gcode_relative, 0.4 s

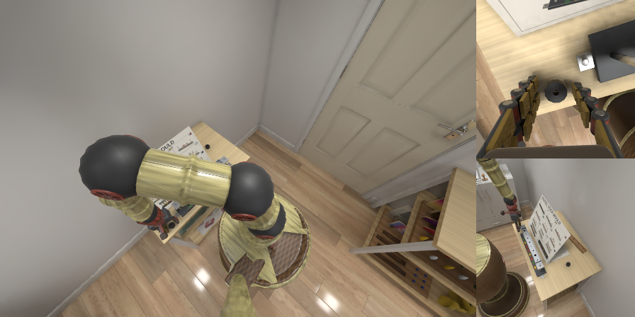R 375 259 824, 0 -1 -100, -26 -97 1, 48. Base. Camera 21 145 1755, 34 -38 -86, -75 -67 0

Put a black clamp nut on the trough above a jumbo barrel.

G91 G1 X0.2 Y0.2 Z-0.8 A0.0 B0.0 C0.0 S0.0
